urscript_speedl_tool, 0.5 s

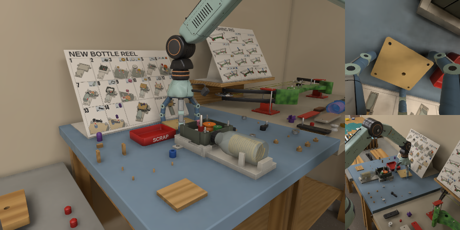R 25 225 739, -1 100 1, -87 0 -50, 123, tips 0 -70 147, 60 35 147, -60 35 147. Base. Camera 243, 0 26 97, 100 1 0

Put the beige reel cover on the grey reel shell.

speedl(in_tool([0.000, 0.000, 0.000, 0.00, 0.00, 0.00]), a=5)
rq_move(78)
set_thumb([0.000, 0.017, 0.002])
set_index([-0.026, -0.015, 0.003])
set_middle([0.029, -0.015, 0.003])
set_base([0.000, 0.000, 0.000])
